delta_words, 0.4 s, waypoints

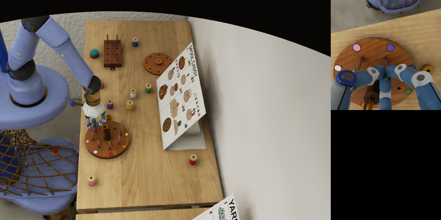R -201 1428 1056, -1 100 0, 60 1 80, 3, tips 0 -10 146, 8 4 146, -9 4 146. Base. Camera 1512, 6 78 63, 100 -7 0

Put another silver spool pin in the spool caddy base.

R down 3 open 5t500497500i503501501m497502501 B500500500
